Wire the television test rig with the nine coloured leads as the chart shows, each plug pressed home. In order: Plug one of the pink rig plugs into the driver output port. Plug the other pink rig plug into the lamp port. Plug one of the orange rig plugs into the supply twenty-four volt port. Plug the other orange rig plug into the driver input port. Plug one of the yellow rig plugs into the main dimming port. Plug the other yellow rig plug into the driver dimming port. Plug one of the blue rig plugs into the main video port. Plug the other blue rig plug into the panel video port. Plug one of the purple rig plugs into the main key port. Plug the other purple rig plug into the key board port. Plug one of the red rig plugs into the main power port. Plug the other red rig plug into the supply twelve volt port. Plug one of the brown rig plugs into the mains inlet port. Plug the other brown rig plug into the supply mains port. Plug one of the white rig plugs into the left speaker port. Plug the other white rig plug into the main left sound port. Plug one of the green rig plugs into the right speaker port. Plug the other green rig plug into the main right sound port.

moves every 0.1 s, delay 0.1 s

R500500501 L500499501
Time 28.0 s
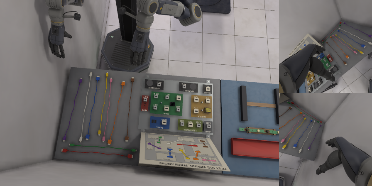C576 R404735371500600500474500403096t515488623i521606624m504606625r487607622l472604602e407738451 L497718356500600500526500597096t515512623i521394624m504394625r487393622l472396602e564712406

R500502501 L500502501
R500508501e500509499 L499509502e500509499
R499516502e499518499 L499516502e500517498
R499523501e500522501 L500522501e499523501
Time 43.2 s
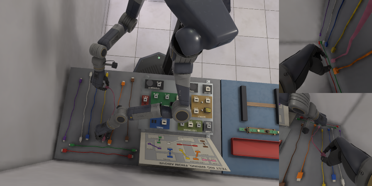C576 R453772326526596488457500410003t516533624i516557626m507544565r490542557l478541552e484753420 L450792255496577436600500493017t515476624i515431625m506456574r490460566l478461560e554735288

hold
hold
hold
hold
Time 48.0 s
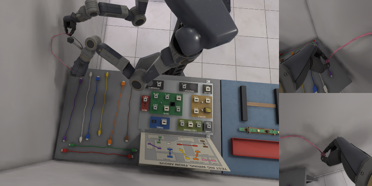C576 R397755402467580450417501556003t516533624i516558627m507544565r490542557l478541552e497759436 L406762346451587502524512596003t515467624i516443626m507455563r490457556l478459551e502743330

L493494520508492506500i501507498m500500501r500500501e487490513
L496496513505495504500l501500501
L499498506503497502500
Lm500501501r500501501
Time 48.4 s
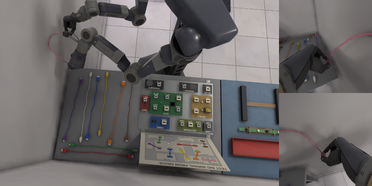C576 R397755402467580450417501556003t516533624i516558627m507544565r490542557l478541552e497759436 L402760355443582505510501599003t515467624i516442626m507455564r490457557l478459552e496739336

hold
hold
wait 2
R502499499 L501500498
hold
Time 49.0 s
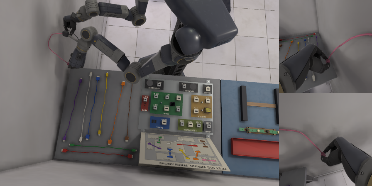C576 R397755402467580450417501556003t516533624i516558627m507544565r490542557l478541552e497759436 L402760356442582505509500600003t515467624i516442626m507456565r490458558l478459552e496739337

hold
hold
B500500502
B499500506
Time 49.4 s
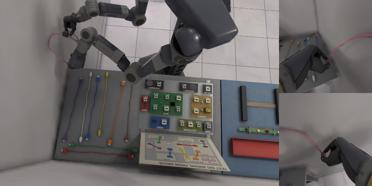C576 R398755402467580450417501556003t516533624i516558627m507544565r490542557l478541552e498759436 L402760355442582505509500600003t515467624i516442626m507456565r490458558l478459552e496739337

B499501512
B498501519
B497501526
B496501532
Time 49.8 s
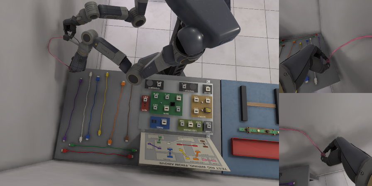C576 R398755395469580449414501552003t516533624i516558627m507544565r490542557l478541552e497759434 L405760349442582502505500600003t515467624i516442626m507456565r490458558l478459552e499739335

B496502538
B495502544
B494502549
B494502554
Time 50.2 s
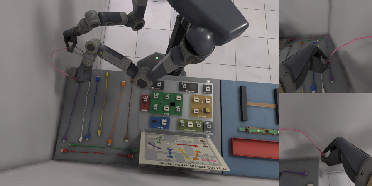C576 R402755377476580445409501541003t516533624i516558627m507544565r490542557l478541552e495759428 L414760331442582495492500600003t515467624i516442626m507456565r490458558l478459552e509739330

B494502559
B493503564
B492503568
B492503571
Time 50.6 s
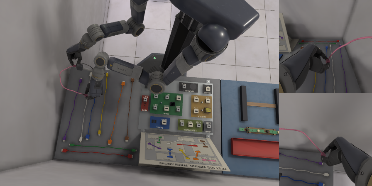C576 R412755350487580442403501523003t516533624i516558627m507544565r490542557l478541552e494759418 L433760308444582484474500596003t515467624i516442626m507456565r490458558l478459552e525739324

B491503574
B491503577
B491503580
B491503581
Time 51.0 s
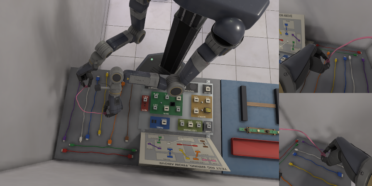C576 R432755320501580440400501500003t516533624i516558627m507544565r490542557l478541552e496759406 L462760284449582472452500588003t515467624i516442626m507456565r490458558l478459552e547739321

B490503582
B490503582
B491503583
B491503582
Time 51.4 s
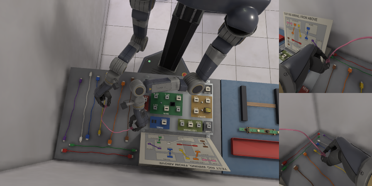C576 R461755294516580442403501474003t516533624i516558627m507544565r490542557l478541552e500759393 L499760266458582460431500573003t515467624i516442626m507456565r490458558l478459552e572739324

B491503581
B491503580
B491503578
B491503575
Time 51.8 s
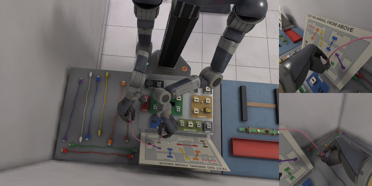C576 R494755276530580448413501451003t516533624i516558627m507544565r490542557l478541552e508759382 L538760259469582451415500553003t515467624i516442626m507456565r490458558l478459552e594739333

B492503572
B492503569
B492502565
B493502560
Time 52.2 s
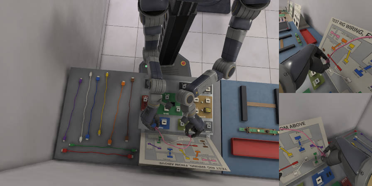C576 R527755268540580456426501433003t516533624i516558627m507544565r490542557l478541552e517759374 L573760260481582445406500533003t515467624i516442626m507456565r490458558l478459552e612739346

B494502555
L500499501 B494502550
B495502545
B496502540
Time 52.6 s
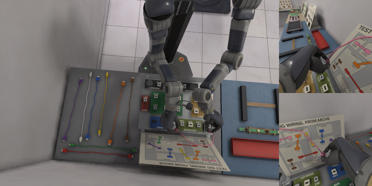C576 R552755266547580463438501422003t516533624i516558627m507544565r490542557l478541552e525759369 L599760267490582443401500517003t515467624i516442626m507456565r490458558l478459552e624739358

B496502534
B497501527
B498501520
B498501514
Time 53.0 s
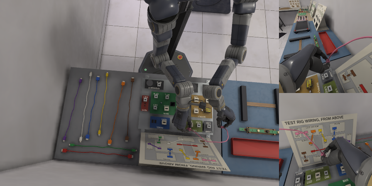C576 R567754267550580468446500416003t516533624i516558627m507544565r490542557l478541552e531759367 L614760273496582442400500507003t515467624i516442626m507456565r490458558l478459552e630739366

B499500508
hold
hold
hold
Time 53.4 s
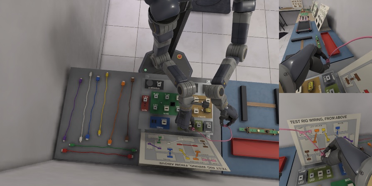C576 R570755268551580469448501415003t516533624i516558627m507544565r490542557l478541552e532759366 L616760274497582442400500505003t515467624i516442626m507456565r490458558l478459552e631739369

hold
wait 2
R497507498t500508498i502490497 L497505502498500499500t502493498i501508497
R494517494t500509497i502489496r500501500 L493513504496499498500t502492498i501509497r500499499
R491528489t500510497m500501499r500501499l500500499 L487523506494499497500m500499499l500500499
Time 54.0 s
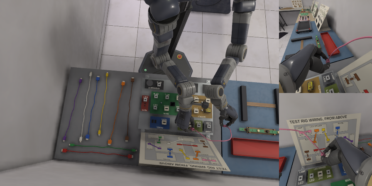C576 R569756267551580469448500415003t516533624i516557627m507544565r490542557l478541552e532759367 L616761274498581441400501505003t516467624i516442626m507456565r490458558l478459552e631739369

R489534486499501500500 L483531506492499496500t501492498
R489530488t501511497i502488496m500500498 L484535506492499496500i501509497r500500499
R492521492t502513496i502486495m500500499 L488533505494499497500
R496510497t502511497i502488496m500500499r499501499 L494530504
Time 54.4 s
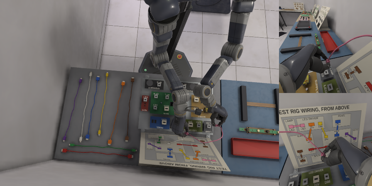C576 R565769261551580469447500415003t515533624i516557626m507545564r490543557l478541551e530760370 L610774275503574433400507503003t516467624i516442626m507455564r490457557l478459551e627744373

Rt501510497i501490496 L498527502499500500500
Ri502490497 L500519501499500500500
L500511502
R501499501 L501505502t500492498m500500499
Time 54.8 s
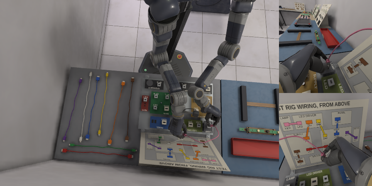C576 R564772260551580468447500415003t516533624i516557626m507545563r490543556l478541551e530760370 L608785276505572431400509502003t516467624i516442626m507455564r490457556l478459551e624745374

L501501501
hold
hold
L502501501501502500500
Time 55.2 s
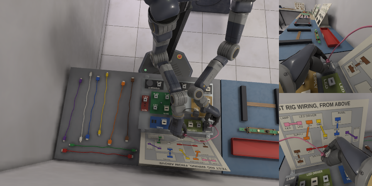C576 R564772260551580468447500415003t515533624i517557626m507545563r489543556l478541551e530760370 L608787276505572431400509502003t516467624i516442626m507455563r490457556l478459551e623745374

L503503501501504500500
L502505501
L501505501
L499503501
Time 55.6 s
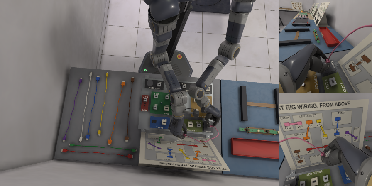C576 R564772260551580468447500415003t515533624i517557626m507545563r489543556l478541551e530760370 L609788276502573432401509506003t516467624i516442626m507455563r490457556l478459551e625746375

L497501501
Rt502510497 L497500501
L498501502
L501501501
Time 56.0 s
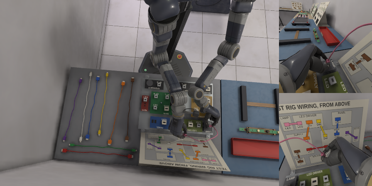C576 R564772260551580468447500415003t516533624i517557626m507545563r489543556l478541551e530760370 L608789276502573432401509506003t516467624i516442626m507455563r490457556l478459551e624745375

L504501501
L503501501t500490497i502511496
L501501501t499488496i502513495
L500501501t500485496i503515495
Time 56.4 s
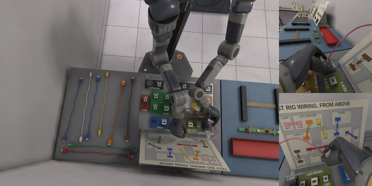C576 R564772260551580468447500415003t516533624i517557626m507545563r489543556l478541551e530760370 L608790276502573432401509506003t516467624i516443625m507455563r490457556l478459551e624745375

Lt500483495i503516494
Lt500482494i503518493
Lt500482493i503520492
L501501501501500500500t501478491i504523490
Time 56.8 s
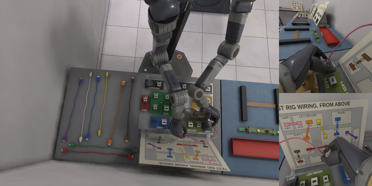C576 R564772260551580468447500415003t516533624i517557626m507545563r489543556l478541551e530760370 L608790276502573431401509506002t516466624i516443626m507455563r490457556l478459551e624745375

L501501501505500500500t502473488i504529486
L501500500510500500500t503472488i502529485
L501502501512500499500t505472488
L501503501513500499500
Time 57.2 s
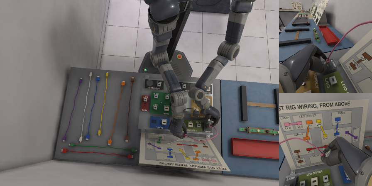C576 R564772260551580468447500415003t516533624i517557626m507545563r489543556l478541551e530760370 L608790276502578437401508507001t514465624i516443626m507455563r490457556l478459551e623744373

L501503501513500499500
L500504501512500499500
L500504502508500499500
hold
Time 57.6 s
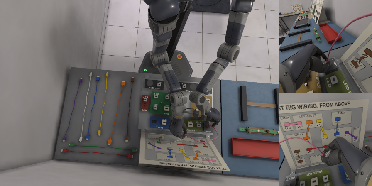C576 R564772260551580468447500415003t516533624i517557626m507545563r489543556l478541551e530760370 L608790275503587451401508508001t517465624i516443626m507455563r490457556l478459551e620740369

hold
L501505504502500501500
L502506504502501502500e505500500
L502507504501501502500t501472487
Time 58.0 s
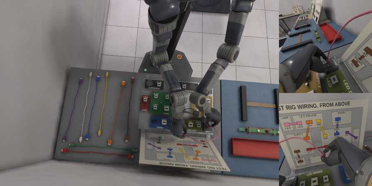C576 R564772260551580468447500415003t516533624i517557626m507545563r489543556l478541551e530760370 L608790275503588453401508509001t517465624i516443626m507455563r490457556l478459551e620739368

L502508503501501502500
L501509503
L501510504
L501510504t500474488i506530484
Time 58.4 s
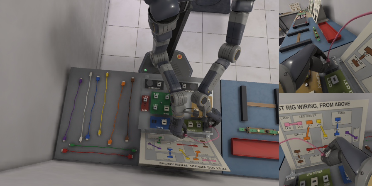C576 R564772260551580468447500415003t516533624i517557626m507545563r489543556l478541551e530760370 L608791275500588453401506510001t518464623i516442626m507455563r490457556l478459551e622740368

L501510503
hold
hold
L500503502t499477491i505526488
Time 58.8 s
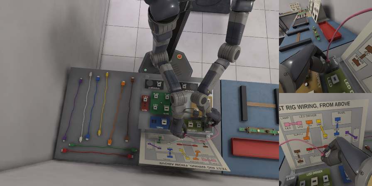C576 R564772260551580468447500415003t516533624i517557626m507545563r489543556l478541551e530760370 L608792276500588453401506510001t518465623i516443625m507455563r490457556l478459551e622740368

L500500501t499490497i502511496
Rt503510497 L500500501t500501500i500499500
L500499501t501502500i500498500
L501496501t501503500i500498500
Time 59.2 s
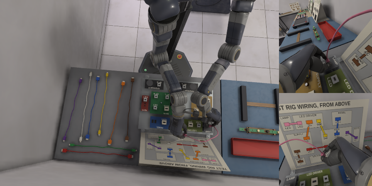C576 R564772260551580468447500415003t516533624i517557626m507545563r489543556l478541551e530760370 L608792276500589454401505510003t517466624i516441626m507455563r490457556l478459551e622740368

L501491501t500504500i499497500
Rt500509497 L501480501t499509500i499490499m500501504r500501502l500501501
L500470501500501500500t498507501i499491500r500503504l501502505
L500461501500505500500i500494500m500501508r500502506
